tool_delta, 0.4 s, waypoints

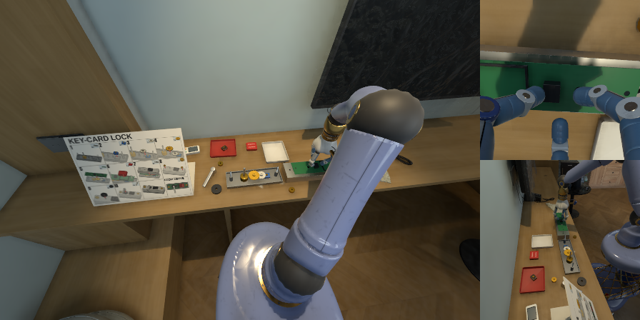R 341 604 481, 1 100 0, -94 1 35, 33, tips 0 -26 147, 21 12 146, -21 12 146. Camera 701, 0 78 63, 100 0 0

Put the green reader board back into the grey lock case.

R495491504500499498501t500500500i501500500m499500500
